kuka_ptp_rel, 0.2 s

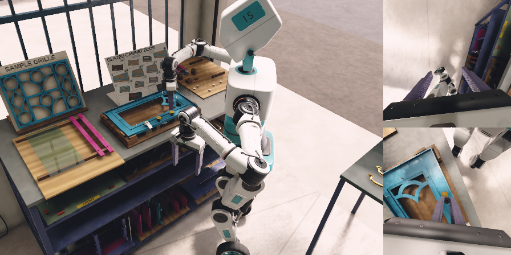R joints 91 23 -84 98 93 -97 -122, 435 -67 118, -2 -2 -100, -29 96 -1, 18. L joints 102 102 -80 131 103 -108 -79, 260 419 169, 0 0 -100, 94 -35 0, 95. Torso joints 372. Base. Camera 114 1371 1123, 11 -78 -61, -98 -17 4

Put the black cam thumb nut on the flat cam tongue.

R: PTP_REL {A1 -0.09, A2 -8.95, A3 -0.11, A4 -13.59, A5 -1.50, A6 0.56, A7 -11.72}
R: GRIP(0.0)
L: PTP_REL {A1 -0.01, A2 -0.01, A3 -0.01, A4 0.07, A5 -0.01, A6 0.02, A7 0.08}
